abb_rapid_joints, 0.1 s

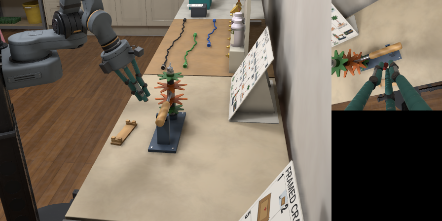R joints 11 63 16 146 80 24 24, 394 -281 189, 41 -14 -90, -15 -99 9, 19. Torso joints 825. Base. Camera 43 -1511 792, 29 84 -46, 94 -35 -4
MoveAbsJ [11.1,63.4,16.5,146.5,79.5,24.5,24.2], vmax, fine, tool0;
g_MoveTo 18.9;
Set_torso [824.8];
Set_base [0.0,0.0,0.0];

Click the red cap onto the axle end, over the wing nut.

MoveAbsJ [18.5,49.1,11.1,147.1,63.5,25.8,54.9], vmax, fine, tool0;
g_MoveTo 8.8;
Set_base [0.0,-0.1,0.0];
